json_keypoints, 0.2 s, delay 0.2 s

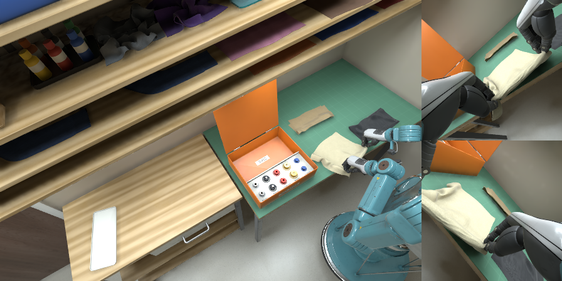R 383 -115 58, 0 -1 -100, 99 16 0, 0, tips 14 42 124, 21 52 126, 4 42 123. L 314 55 74, 0 0 -100, -99 -17 0, 0, tips 16 -47 121, 19 -56 125, 5 -50 123. Base. Camera 115 719 1178, 54 -14 -83, -47 -87 -16
{"right": {"points": [382.9, -114.2, 177.8, 373.5, -116.5, 57.7, 393.2, -113.2, 57.8], "thumb": [14.2, 42.4, 124.2], "index": [21.2, 52.1, 126.2], "middle": [3.6, 42.5, 123.3]}, "left": {"points": [314.5, 55.5, 193.8, 304.6, 53.8, 73.8, 324.3, 57.1, 73.8], "thumb": [15.6, -47.2, 121.2], "index": [18.9, -56.4, 125.3], "middle": [4.5, -50.3, 123.0]}, "base": [0.0, 0.0, 0.000]}

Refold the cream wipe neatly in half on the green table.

{"right": {"points": [394.7, -115.1, 189.3, 385.3, -116.5, 69.3, 405.2, -113.0, 69.4], "thumb": [18.4, 66.7, 113.1], "index": [19.2, 32.7, 117.8], "middle": [4.9, 38.7, 120.1]}, "left": {"points": [333.8, 57.4, 221.3, 323.9, 55.4, 101.3, 343.6, 58.9, 101.3], "thumb": [17.2, -60.5, 115.0], "index": [19.8, -40.9, 119.2], "middle": [4.2, -47.6, 121.5]}, "base": [0.0, -0.2, 0.000]}
